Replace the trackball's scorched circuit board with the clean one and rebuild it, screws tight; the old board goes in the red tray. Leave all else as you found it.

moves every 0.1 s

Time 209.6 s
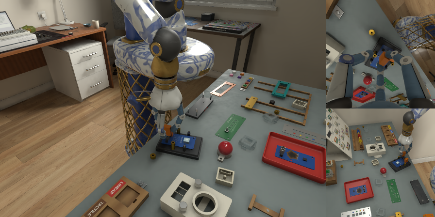C534 R502597368500600500529500596031t500472646i518512650m481510649e457481409

R500514500498494504500e504507491
R500516500499495503500
R500514501
R499512501
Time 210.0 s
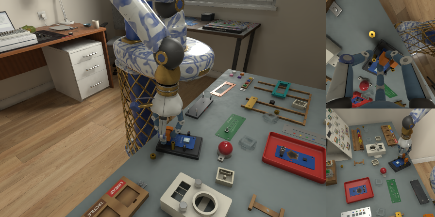C534 R502603368496600499523502597031t500472646i518512650m481510649e458484406

R500509500
hold
hold
hold
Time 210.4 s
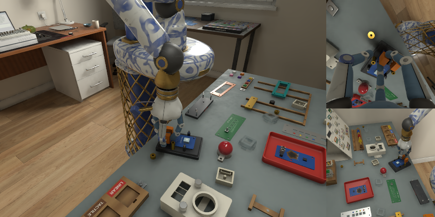C534 R502605368496600499523502597031t500472646i518512650m481510649e459485405

R500500500
Ri497500499m502500499
Ri499500500m501500500
Ri501500500m499500500
Rt500498500i501501500m499501500
Rt500497500i502501500m498501500
Rt500496500i502502500m498502500
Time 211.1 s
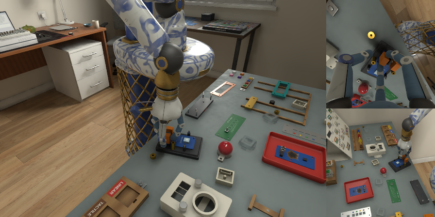C534 R502605368496600499523502597034t500471646i519512650m479511649e459485405

Rt500495500i505503499m495503499
Rt500497500i506503497m495504498
Rt500501500i505502497m497503498
R500498500t500503500i503500498m500501499
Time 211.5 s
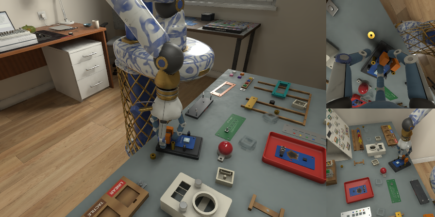C534 R502605368496600499523502597044t500467646i524515648m475514648e459485405

R500491500t500504500i501499499m501500499
R500485500t500504500i499499499
R500483500
R501486500
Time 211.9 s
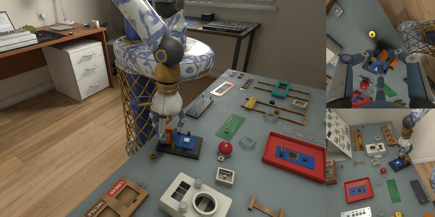C534 R502600368496600498523502597040t500472646i524514647m476514647e459482407

R500492500
R500497500
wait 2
Ri501500500
Rt500491503i508504503m492505503
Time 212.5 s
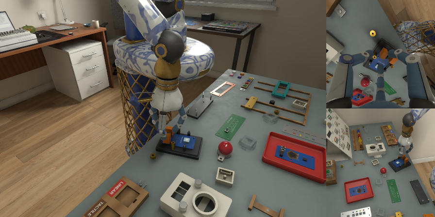C534 R502598367496600499523502597039t500472646i524514646m476514647e459480408

Rt500473505i524514505m477514505
Rt500459503i538522502m462522502
Rt500456497i538522497m462522497
Ri526515495m474515495
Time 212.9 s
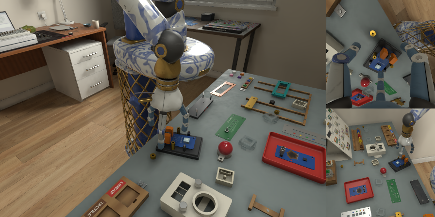C534 R502598367496600499523502597118t500432651i558533651m442534651e459480408

hold
hold
Rm498501499
hold
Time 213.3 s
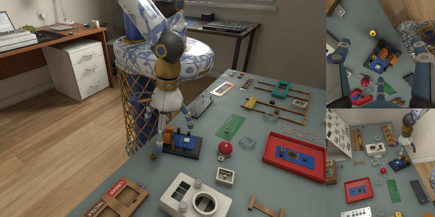C534 R502598367496600499523502597142t500418647i570541647m430541647e459480408

R501500500t500506500i498499500m502499500
R504500500500502500500t500512500i493496500m507496500
R508500499500505500500t500512500i490494500m510494500
R512500498500507500500t500509499i491495499m509495499
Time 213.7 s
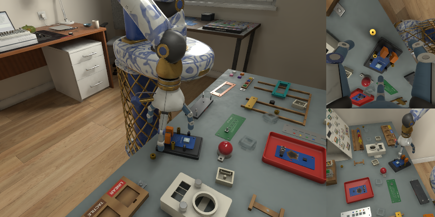C534 R504598367496600499527502596130t500429647i564537647m436537647e460480407

R515500498500508500500t500506499i491495499m509495499
R517500498500509500500t500505500i491495500m509494500e508503491
R517500498499509499500t500505500i490494500m510494500
R517501498499509499500t500506500i489494500m511494500
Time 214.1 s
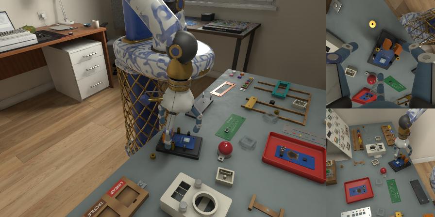C534 R510598367497600499538502592107t500436647i553530647m447530647e464481404

R517501498500509499500t500507500i490494500m510494500
R517500498500509500500t500508500i490494500m510494500
R516500498500509500500t500508500i490494497m510494497
R517500498500509499500t500508500i490494493m510494493
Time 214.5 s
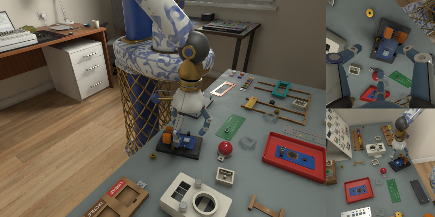C534 R518598366497600499550502586082t500445647i540523646m460523646e469481400

R517501498500509499500t500508500i490494489m510494489
R517500498500509500500t500509499i495497494m505497494
R517500498500509500500t500511494i496498494m504498494
R517500498500509499500t500512490i497499496m503499496
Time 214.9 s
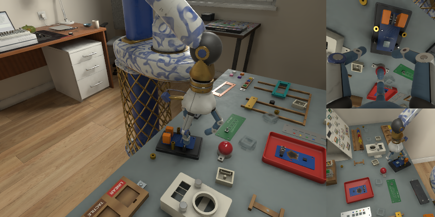C534 R525598365498600500562502579060t500457645i531517637m469518637e474482397

R516501498499509499500t500511490i499500500m501500500
R517500497499509500500t500507498i495497497m505497497
R517500497500509500500t500498501i500499499m500499499e510504493
R517500498500509499500t500500498
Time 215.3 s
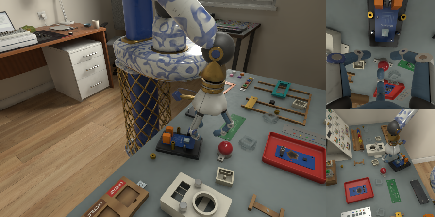C534 R532599364498600499572502570047t500467638i527515633m473515633e479483394

R516500498500509499500t500502497i498499499m502499499
R517500498500509500500t500502496i501501500m499501500
R517501498500509500500
R517501498500510499500
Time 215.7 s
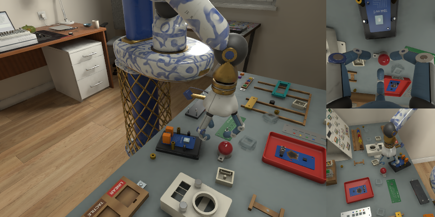C534 R539599363499600500580501560048t500468634i528516633m472516633e485484392

R516501498500510499500
R517503498500509500500
R516507498500508500500
R512510499500506499500
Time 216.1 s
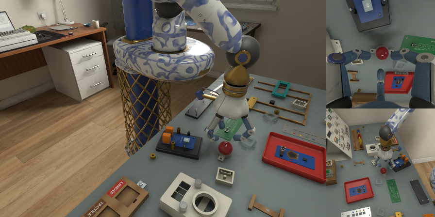C534 R546601363499600500588501548049t500467634i528516633m472516633e491485389

R507512499500504499500
R503511499500502500500
R501509499
hold
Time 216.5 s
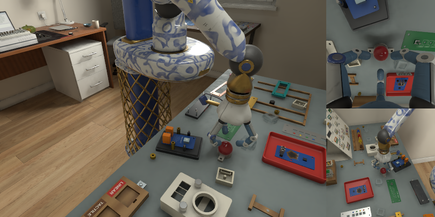C534 R548605362500600501589500545049t500467634i528516633m472516633e493489387

hold
R500501501
R500509501e499507497
R500517501e501513494
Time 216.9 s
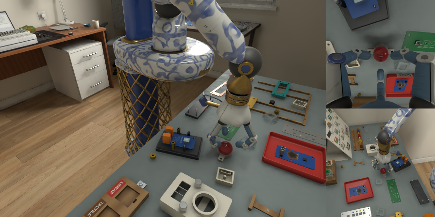C534 R548607362500600500589500545049t500467634i528516633m472516633e493490386

R500523500e504516493
R501525501499501500500e506516493
R500521500e504512495
R500515500
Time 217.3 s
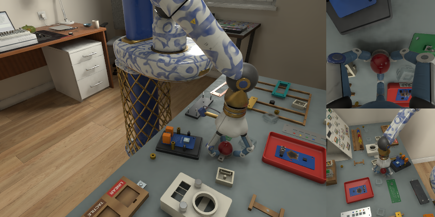C534 R548617363500600500590500544049t500467634i528516633m472516633e495496384

R500508500
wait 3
R500501500
Rm500500501
hold
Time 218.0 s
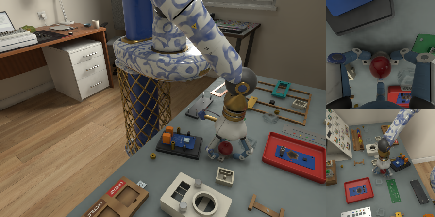C534 R549619362500600499590500544049t500467633i528516633m472516633e496498383

hold
Rt500505499i495497500m505497500
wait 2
Rt500497500i499500499m501499499
Rt500499500i496498498m504498498
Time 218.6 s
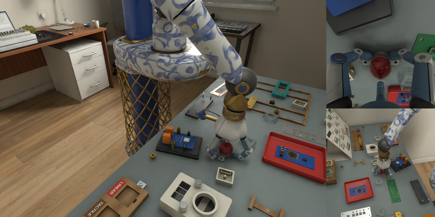C534 R549619362500600500590500544043t500470633i526515633m474515633e496498383

Rt500502499i494497497m507496497
hold
hold
R500494500
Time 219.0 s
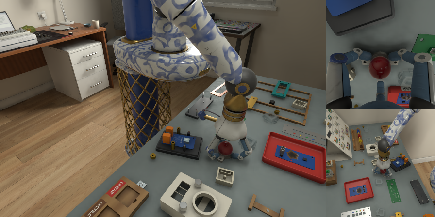C534 R549619362500600500590500544042t500469633i525514632m475514632e496498383

R500486500
R500475500
R498466501500499500500
R488462503501496500500
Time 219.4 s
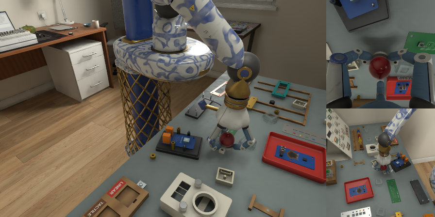C534 R548607363500600499589500545042t500469633i525514632m475514632e494491386

R476463506501493500500e472474519
R462476510500490500500e464480521
R453490513500487500500
R449499514501486500500
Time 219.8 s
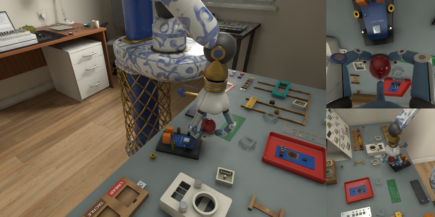C534 R531599367500600499581501559042t500469633i525514632m475514632e481481394

R453503514501486500500
R467510510500490500500
R483516505500495500500
R495512501
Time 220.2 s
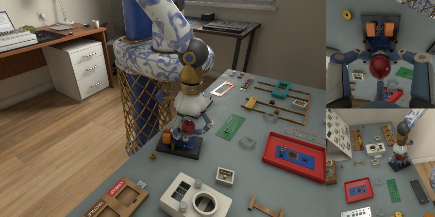C534 R519604370500600499573500568042t500469633i525513632m475514632e471481399

R498504500
hold
hold
hold
R501506500500500501500
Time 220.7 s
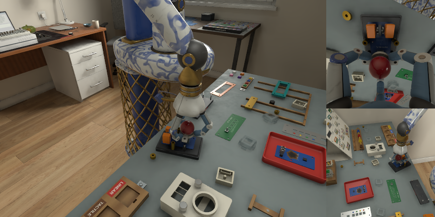C534 R519604370500600499573500568042t500469633i525513632m475514632e471482399

R501512500500501502500
R501512500e503510492
R501509500
R500508501
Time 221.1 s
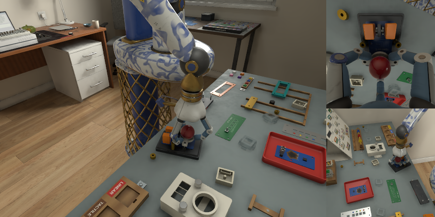C534 R519608370498600500574501567042t500469633i525513632m475514632e473485396

R500507500
hold
R500501500
hold
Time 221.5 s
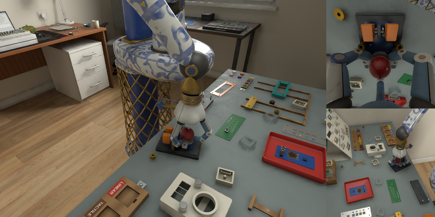C534 R519611370498600499574502567042t500469633i525513632m475514632e473486395

hold
Rt500502499i496499498m504498498
Rt500501500i499499500m502499500
Rt500500501i501500500m499500500
Rt500499501i501501500m499501500
Rt500499502i501501500m499501500
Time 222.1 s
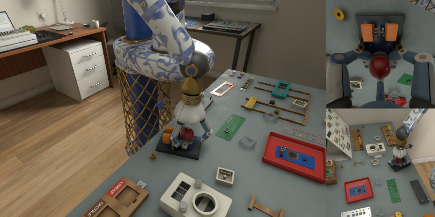C534 R519611370498600499574502567044t500469634i526514633m474514633e473486395

Rt500499501m499501500
Ri501501500
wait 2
R500489500
R500478500
R500468500m499501500
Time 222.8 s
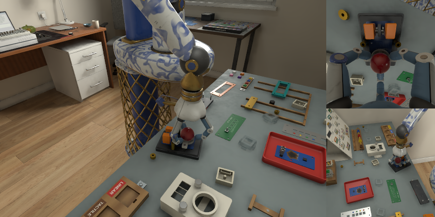C534 R519608370498600499574502567047t500468635i527515633m473515633e473483397

R500464500i501501501m498501501e494478518
R500467500t500500499e494482517
R500476500m499501501
R500488500
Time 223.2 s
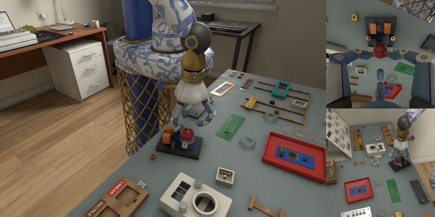C534 R519593370498600499574502567049t500468634i528516633m471516634e471475404

Ri501501500
hold
R500500500
Rt500499500
Rt500494505i505503505m495503505
